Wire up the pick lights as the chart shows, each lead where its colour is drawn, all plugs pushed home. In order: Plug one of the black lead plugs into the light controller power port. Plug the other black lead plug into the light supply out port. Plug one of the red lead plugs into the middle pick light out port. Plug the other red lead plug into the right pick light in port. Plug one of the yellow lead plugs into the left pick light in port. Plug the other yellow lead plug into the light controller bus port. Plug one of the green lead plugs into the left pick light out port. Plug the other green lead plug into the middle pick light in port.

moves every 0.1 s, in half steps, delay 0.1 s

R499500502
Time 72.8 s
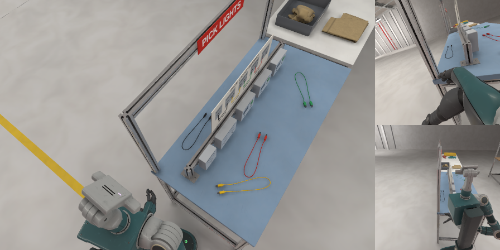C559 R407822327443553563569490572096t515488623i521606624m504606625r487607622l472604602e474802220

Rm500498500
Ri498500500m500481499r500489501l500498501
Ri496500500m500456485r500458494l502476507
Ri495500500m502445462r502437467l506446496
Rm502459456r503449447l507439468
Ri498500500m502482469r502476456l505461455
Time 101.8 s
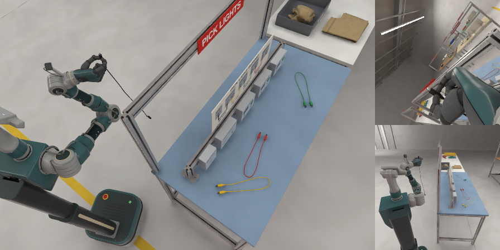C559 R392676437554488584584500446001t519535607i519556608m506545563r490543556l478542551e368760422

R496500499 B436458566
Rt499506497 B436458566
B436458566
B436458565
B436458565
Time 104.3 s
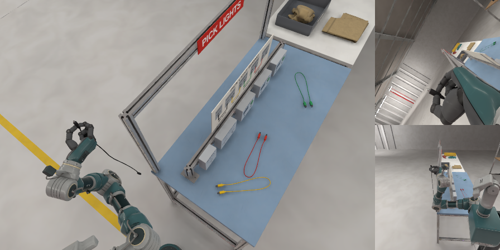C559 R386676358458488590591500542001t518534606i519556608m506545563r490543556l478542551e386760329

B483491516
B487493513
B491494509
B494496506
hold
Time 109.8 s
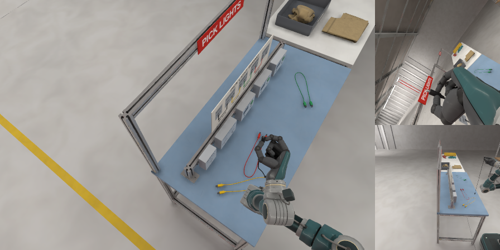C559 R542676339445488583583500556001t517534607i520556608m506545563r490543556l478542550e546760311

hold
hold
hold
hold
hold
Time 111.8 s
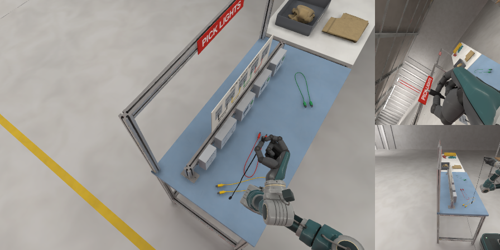C559 R541676339445488583583500556001t517534607i520556608m506545563r490543556l478542550e546760311

hold
Rt502506497
hold
hold
hold
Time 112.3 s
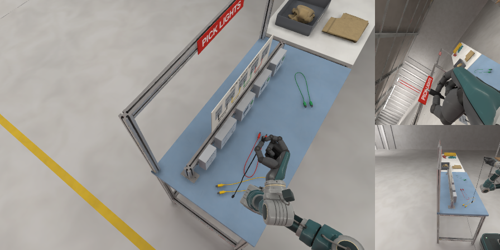C559 R541676339445488583583500556001t518534607i520555608m506545563r490543556l478542550e546760311

hold
hold
hold
hold
hold
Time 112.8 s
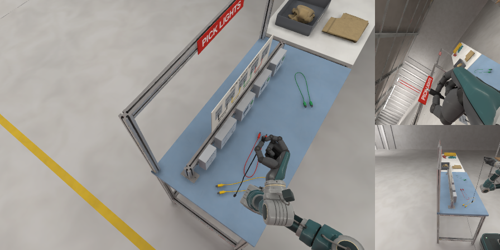C559 R541676339445488583583500556001t518534607i520555608m506545563r490543556l478542550e546760311

hold
hold
hold
hold
hold
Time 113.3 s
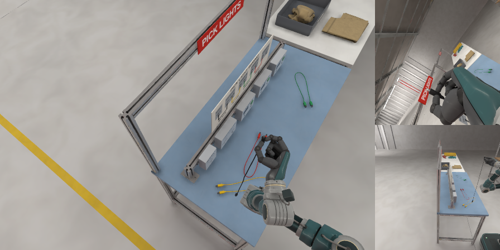C559 R541676339445488583583500556001t518534607i520555608m506545563r490543556l478542550e546760311

hold
hold
hold
hold
hold
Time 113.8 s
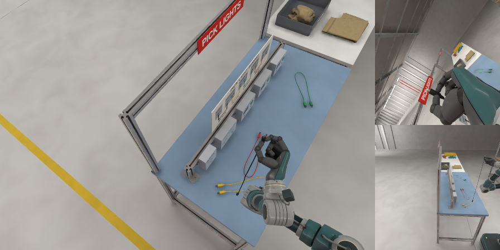C559 R541676339445488583583500556001t518534607i520555608m506545563r490543556l478542550e546760311

hold
hold
hold
hold
hold
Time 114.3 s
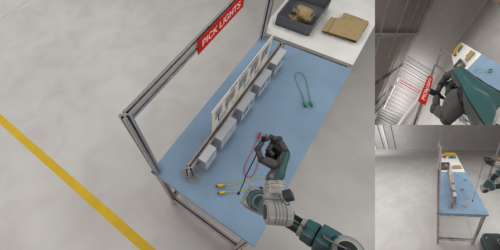C559 R541676339445488583583500556001t518534607i520555608m506545563r490543556l478542550e546760311

hold
hold
hold
hold
hold
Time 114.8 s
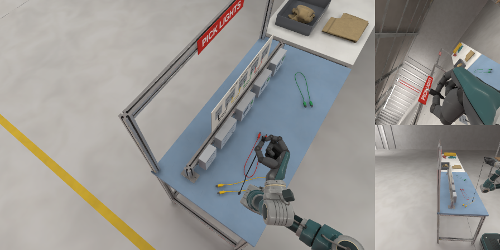C559 R541676339445488583583500556001t518534607i520555608m506545563r490543556l478542550e546760311

hold
hold
hold
hold
hold
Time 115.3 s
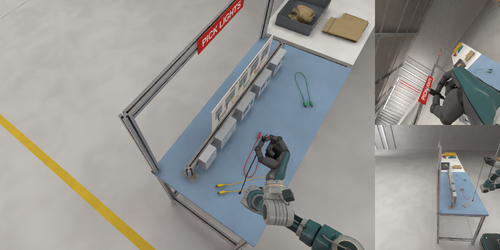C559 R541676339445488583583500556001t518534607i520555608m506545563r490543556l478542550e546760311

hold
hold
hold
hold
hold
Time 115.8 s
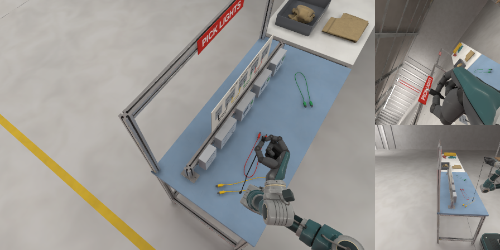C559 R541676339445488583583500556001t518534607i520555608m506545563r490543556l478542550e546760311

hold
hold
hold
hold
hold
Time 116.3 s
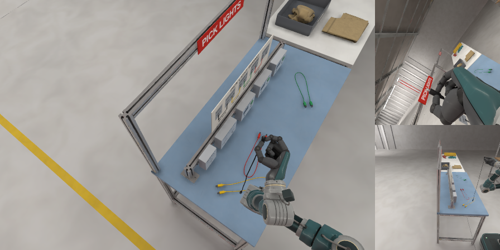C559 R541676339445488583583500556001t518534607i520555608m506545563r490543556l478542550e546760311

hold
R503504486502504501500
R503512478506506502500
R503520473507508505500
R505526474507508505500
R504532476505508504500
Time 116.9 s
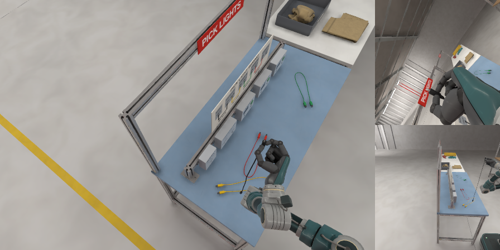C559 R542679335449484585586500552001t518534607i520555608m506545563r490543556l478542550e547766310

R504536476505508504500
R504540476506508502500e523542500
R504544476506508502500e527546501
R504548476505508504500t501507497e529550495
R502552475505508504500t501508497i501492495e530552491
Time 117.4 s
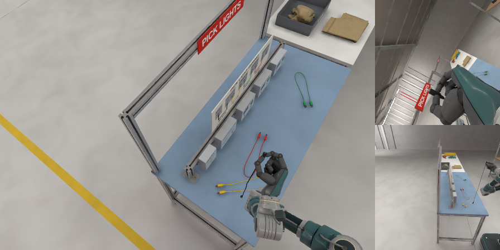C559 R543690330456479587589499545001t518534607i520555608m506545563r490543556l478542550e553777309

R503550484i501491494e534548495
R504550499500502500500t501509496e539546499
R512558521497500497500t501510496i501490494e556552504
R520568541494498494500e565566489
R528568552490496492500e569574477
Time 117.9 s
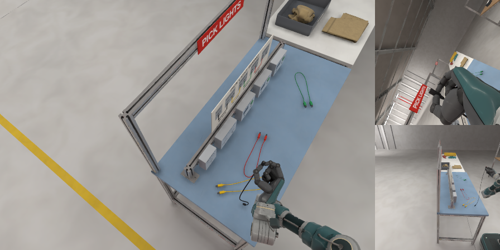C559 R545705331458478588590499543001t519534607i519556608m506545563r490543556l478542550e565792308

R530566555490496492500t501510495i502489493e567570466
R531566557490496492500t501512494i503488492e569564465
R531566557490496492500t501513494i501487491
R531564557490496492500t502514493i500486490
R530564559490496492500
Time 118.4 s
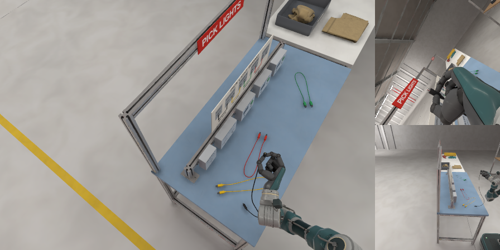C559 R552722346453489588588497547001t518535607i519555609m506545563r490543556l478542550e581806301

R530566559488496492500
R529566557489496490500e588522490
R527566556489496490500e586516490
R525568555488496492500e577512486
R520572553487494489500e567510485
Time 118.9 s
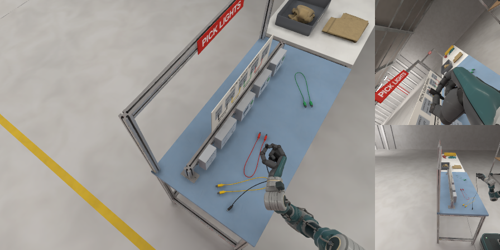C559 R561742364449502586586494551001t519535607i519555608m506545563r490543556l478542550e608813297

R514574551486494487500e560506487
R511574548484494486500e551502488
R508576545482492485500e543498492
R502578543480492485500e537496496
R496580541478492484500e529494502
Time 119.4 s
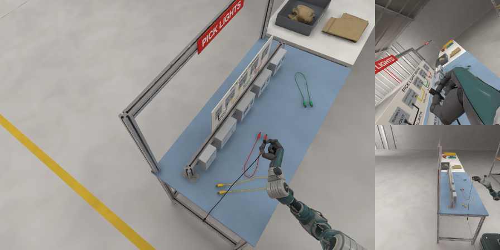C559 R563764378445521581581492558001t519535607i519555608m506545563r490543556l478542550e621814295

R489582537477492481500e521494507
R484582533477490481500e515494512
R478582528477488480500e507492515
R474580525476488479500t500513493e502490520
R471580524474490478500e494488523
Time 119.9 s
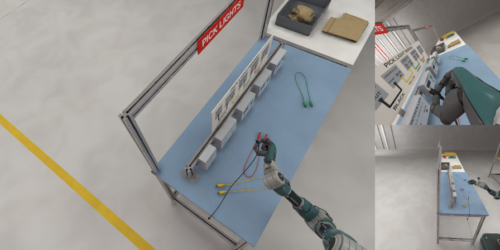C559 R560785387444544570575491566001t519535607i519555608m506545563r490543556l478542550e624812297

R469580521474490478500e487488525
R468582521474488478500e483490526
R466580520474488478500e478488528
R466580520474488478500e471486528
R468580521474488478500e467486529
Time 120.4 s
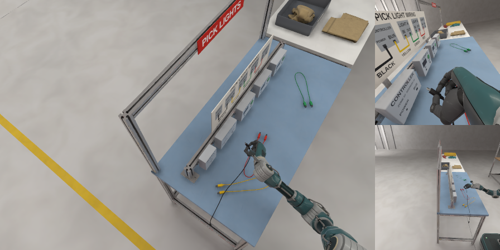C559 R551809393449570550566494575001t519535607i519555608m506545563r490543556l478542550e620809303

R471570517477490481500e467486527
R476556513482492485500
R482540509487494489500
R488530504490496492500
R493514502
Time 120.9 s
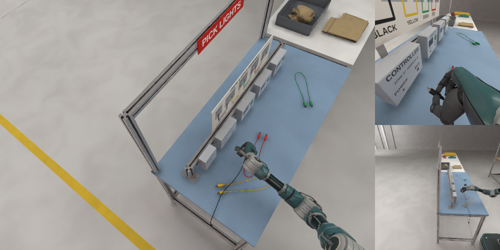C559 R544828397459586531559500581001t519535607i519555608m506545563r490543556l478542550e611806309

Rt500509495i502490493
Rt499506497i501493495
hold
hold
hold
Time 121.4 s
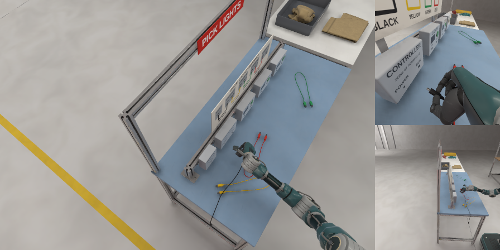C559 R543829398459587529559500581001t518534607i518556608m506545563r490543556l478542550e610806310

hold
hold
R503496497
R513490494
R524486491
R547492487497500497500
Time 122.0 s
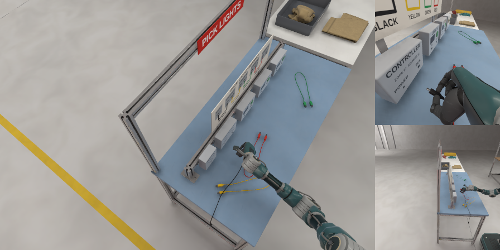C559 R545828397459586529558500581001t518534607i518556608m506545563r490543556l478542550e612806309

R569500479494498492500
R585508474491498489500e570496493
R596514472488498485500e577490493
R600518473487496483500t500508497i502491495
R598520473486496480500t500509496i502490494
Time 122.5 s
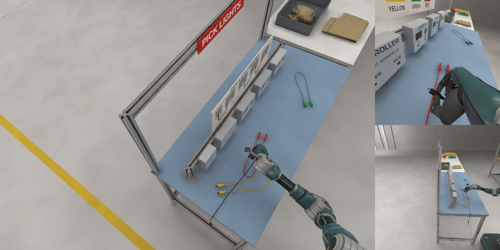C559 R563830392466591523558501582001t518534607i518556608m506545563r490543556l478542550e626806307

R589526474486494480500t500510495
R576530476487494483500i502489493
R555526483492496487500t500511494
R534520488495496490500e524490498
R515528493e513496498
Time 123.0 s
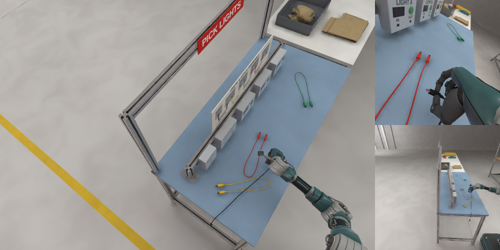C559 R586837386480597511554501584000t517534607i524555608m506545563r490543556l478542550e643803302

R503540497e500504494
R499540497
R501532498t503511494
R501524496
R501518496
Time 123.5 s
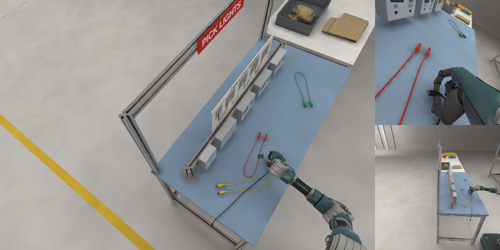C559 R587846385482598510553501585000t516535607i525554608m506545563r490543556l478542550e642804300

R501512498
R501508498t503509496i496490493
R499502497t501503499i497495497
Rt500499500i501500500
Rt500499500i503501500
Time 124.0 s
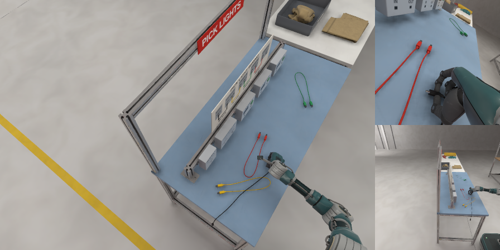C559 R587849385482598510553501585000t517535607i523555608m506545563r490543556l478542550e642805300

Rt500498500i503502500
Rt500497500i501502499
Rt500494501i500507500m500499503r500498502l500499502
Rt500492501i497511500m500499506r500499504l500499503
Rt500495500i494509500r500498507l501498506
